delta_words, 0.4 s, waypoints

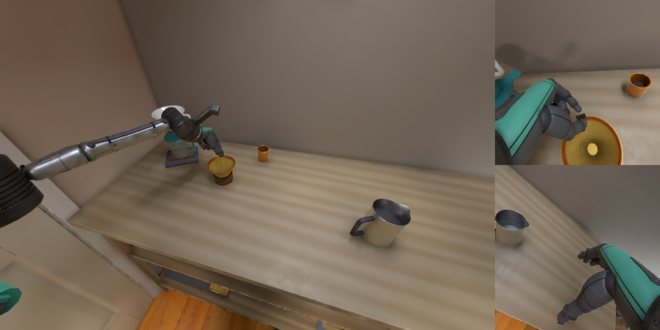R 498 247 91, 0 100 0, 26 0 96, 96, tips 15 -12 123, 21 106 124, 4 106 125, -13 107 122, -28 104 102. L -115 386 543, 41 91 1, 14 -5 -99, 5, tips 15 -33 124, 16 -63 125, 6 -44 74, -10 -40 66, -22 -39 59. Base. Head 15 33. Camera 479, -2 64 77, 100 4 0

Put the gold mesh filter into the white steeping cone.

R right 0 L right 0 close 5t500495500i501505500m500501500r500499500l500500501 B500500500
